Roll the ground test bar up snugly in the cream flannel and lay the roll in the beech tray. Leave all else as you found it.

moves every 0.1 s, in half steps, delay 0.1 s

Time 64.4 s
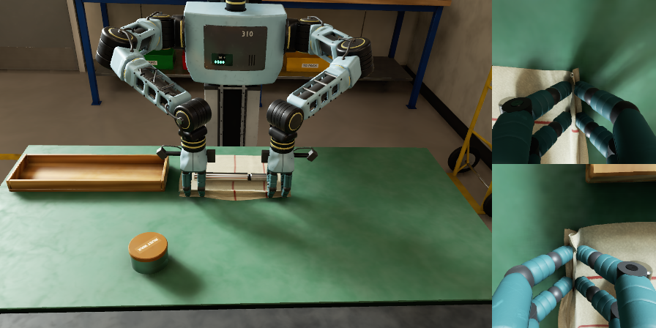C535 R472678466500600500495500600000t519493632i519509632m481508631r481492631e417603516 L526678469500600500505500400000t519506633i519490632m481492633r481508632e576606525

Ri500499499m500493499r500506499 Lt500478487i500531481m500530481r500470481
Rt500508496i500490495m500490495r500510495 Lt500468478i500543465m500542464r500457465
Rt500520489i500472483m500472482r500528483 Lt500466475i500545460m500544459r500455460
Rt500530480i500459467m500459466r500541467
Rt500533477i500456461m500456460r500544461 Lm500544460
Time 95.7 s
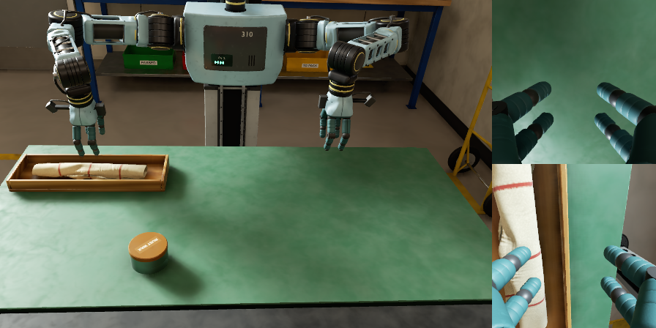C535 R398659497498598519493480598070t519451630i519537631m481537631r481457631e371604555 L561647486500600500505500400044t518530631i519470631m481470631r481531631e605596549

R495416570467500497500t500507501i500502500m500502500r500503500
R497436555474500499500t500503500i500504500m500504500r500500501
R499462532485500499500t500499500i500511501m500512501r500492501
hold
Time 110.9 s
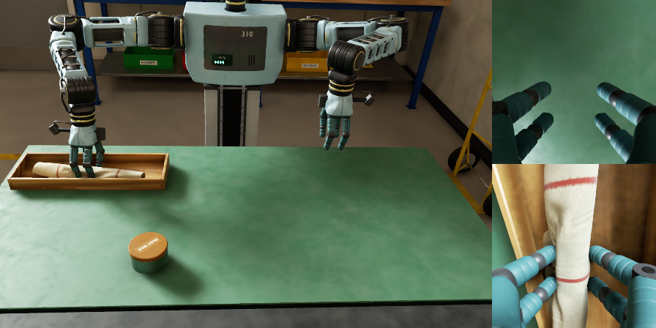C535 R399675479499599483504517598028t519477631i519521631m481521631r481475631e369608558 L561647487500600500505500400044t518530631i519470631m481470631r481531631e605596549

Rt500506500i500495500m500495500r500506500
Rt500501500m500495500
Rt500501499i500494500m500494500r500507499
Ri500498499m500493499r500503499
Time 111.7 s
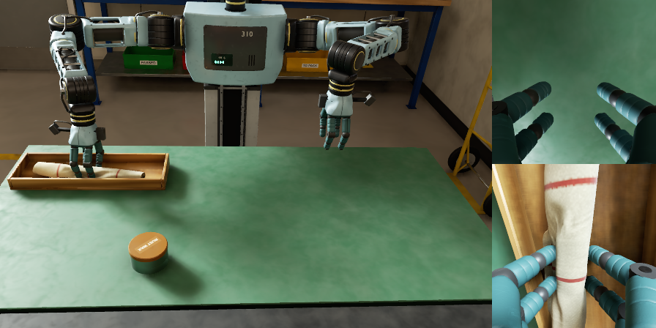C535 R399675479499599483504517598026t519477632i519520631m481518632r481475632e369608558 L561647487500600500505500400044t518530631i519470631m481470631r481531631e605596549

Rt500520493i500471487m500471486r500531487
hold
hold
hold
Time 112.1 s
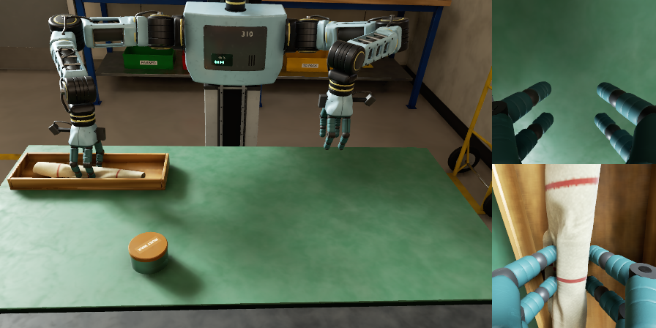C535 R399675479499599483504517598025t519478631i519520632m481518632r481476632e369608558 L561647487500600500505500400044t518530631i519470631m481470631r481531631e605596549

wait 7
R501482504e501490502
R500464506
R501442508503498501500
R502426510507496502500
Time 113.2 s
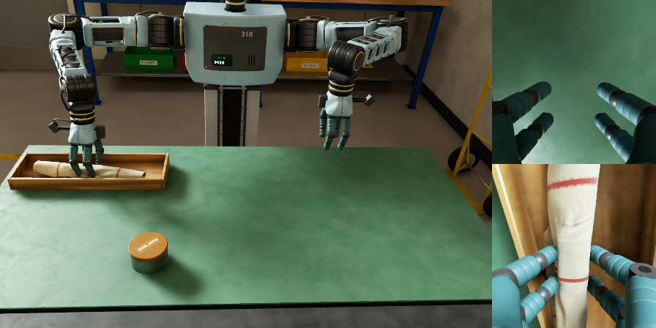C535 R399673479499599483504517598025t519479631i519520632m481518632r481477632e369607558 L560647486500600500505500400044t518530631i519470631m481470631r481531631e605596549

R504408518513494501500m500470485
R505406526519494499500
R502422546523492500500
R499446566525492499500
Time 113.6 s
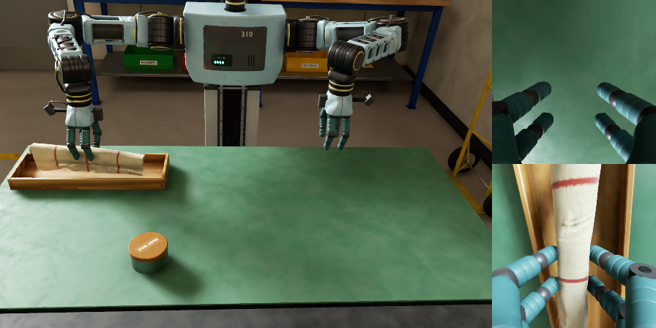C535 R399660482499600491501509600025t519479631i519520632m481519633r481478632e369605558 L560647487500600500505500400044t518530631i519470631m481470631r481531631e605596550

R498470584526492501500
R495486594524492502500
R496496596524492502500m500478488
R495512594523494500500t500510496i500484492m500482490r500518491
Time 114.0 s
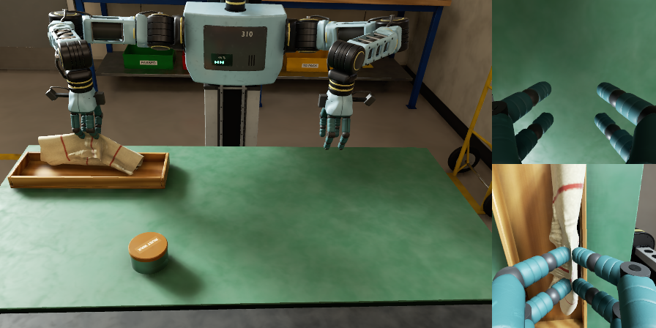C535 R398655496499600504497496600000t519490628i519505627m481505628r481490628e368606562 L561647487500600500505500400044t518530631i519470631m481470631r481531631e605596550

R495514583522494500500
R495512570519496499500
R499504548
R500500528506498500500
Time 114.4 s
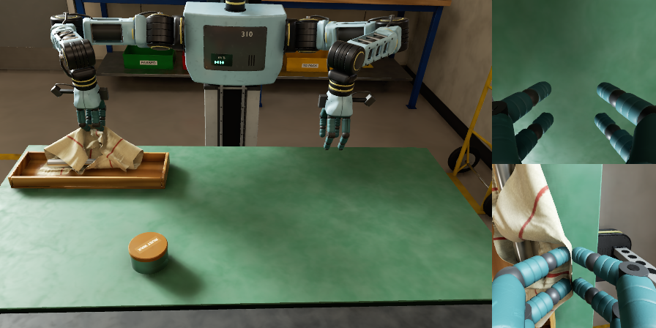C535 R397657509499599515494485599000t519489628i519505627m481505628r481490628e366610569 L560647487500600500505500400044t518530631i519470631m481470631r481531631e605596549

Rt500511496
hold
Ri500484491
Rm500481490r500519491
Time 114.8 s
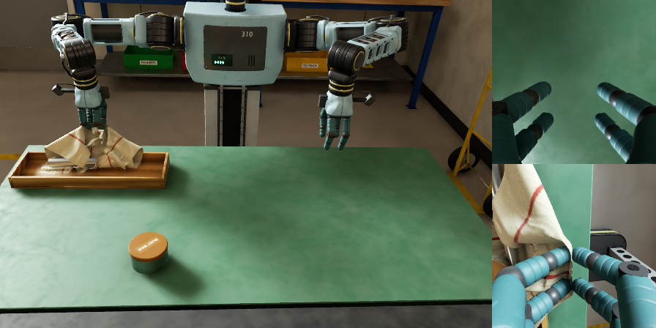C535 R397657511499599517493483598000t519490629i519505628m481505628r481490628e365611571 L560647487500600500505500400044t518530631i519470631m481470631r481531631e605596549

Rt500511495i500483491
R502492495498500501500t500519490i500473481m500471480r500530482
R504486481494500500500t500525485i500466472m500464470r500537472
R503478469489500500500t500525484i500465471m500464469r500537471
R504474460487500499500r500537471
R504472460487500499500t500526484m500463469
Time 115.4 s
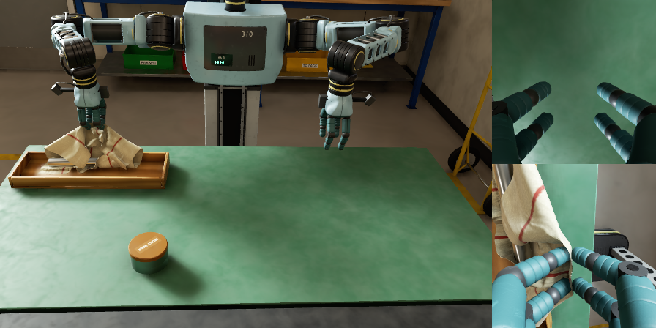C535 R397656508499599515493485599000t519490629i519505628m481505629r481491629e366610569 L560647487500600500505500400044t518530631i519470631m481470631r481531631e605596549

R504472460487500499500
R504474464487500500500
R503476469487500500500
R504476471489500500500
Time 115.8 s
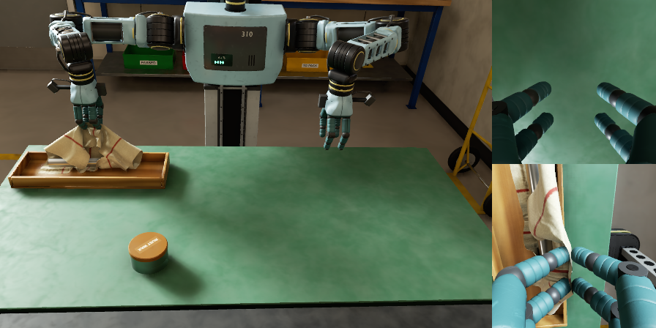C535 R398652501500600508493492599000t519490629i519505628m481505629r481490629e367607566 L560647487500600500505500400044t518530631i519470631m481470631r481531631e605596549

R503472473489500500500e506482487
R502470476491500499500
R502468482
R502468489496500500500
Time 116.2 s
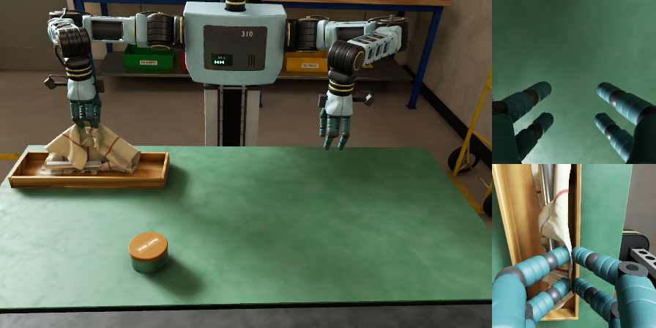C535 R398648496500600502493498600000t519490629i519505628m481505629r481490629e367605564 L560647487500600500505500400044t518530631i519470631m481470631r481531631e605596549

R502466495
R503466497
R502466499
R502464499
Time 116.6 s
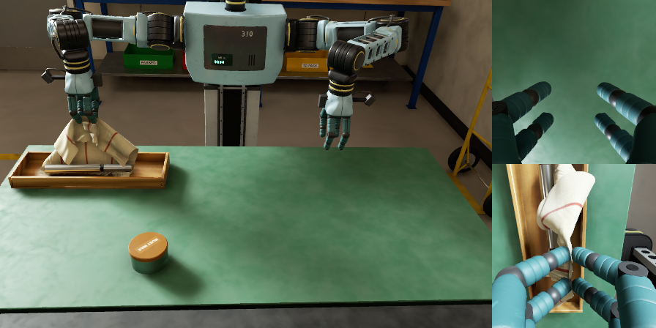C535 R398643494500600500493500600000t519490629i519505628m481505629r481490629e368603563 L560647487500600500505500400044t518530631i519470631m481470631r481531631e605596549

R502466499
R502466499
R500468500
R500466500
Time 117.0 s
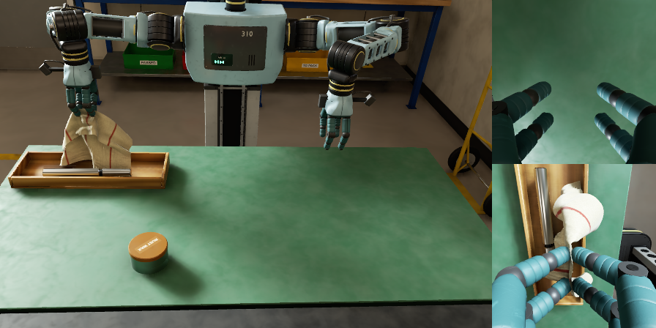C535 R399637493500600500493500600000t519490629i519505628m481505629r481490629e369602561 L561647487500600500505500400044t518530631i519470631m481470631r481531631e605596549

R500466500
R501470502
hold
hold
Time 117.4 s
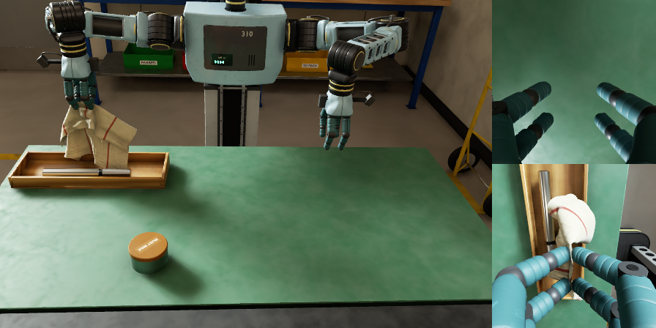C535 R398632493500600500493500600000t519490629i519505628m481505629r481490629e369600560 L561647487500600500505500400044t518530631i519470631m481470631r481531631e605596549

hold
R501498502
hold
hold
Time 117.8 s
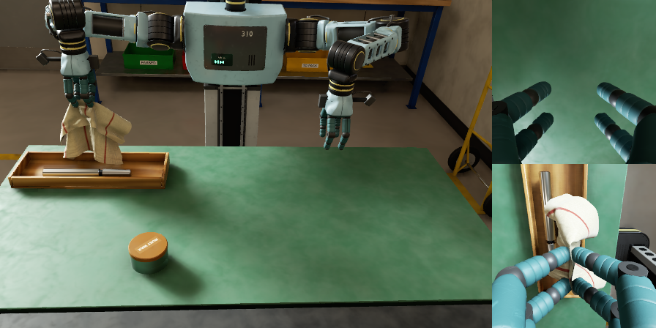C535 R398631493500600500493500600000t519490629i519505628m481505629r481490629e369600560 L561647487500600500505500400044t518530631i519470631m481470631r481531631e605596549

hold
hold
hold
hold
